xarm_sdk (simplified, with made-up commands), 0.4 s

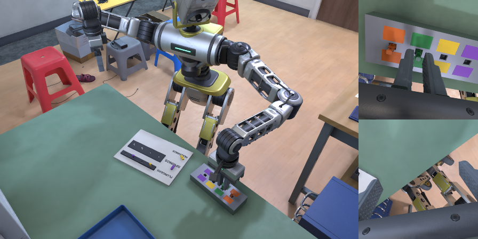R 325 -271 257, 0 0 -100, -68 -74 0, 110. L 495 367 58, 1 2 -100, -29 -96 -2, 14. Base. Camera 1056 518 879, -64 -36 -68, -49 87 -1
right.set_servo_cartesian([325.5, -270.7, 257.4, 180.0, -0.1, -42.6])
right.set_gripper_position(850)
left.set_servo_cartesian([495.3, 367.0, 58.1, -178.9, -0.2, -17.1])
left.set_gripper_position(111)
base.move(0.0, 0.0, 0.0)

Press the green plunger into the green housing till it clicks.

left.set_servo_cartesian([495.3, 367.0, 65.1, -179.8, -0.2, -17.1])
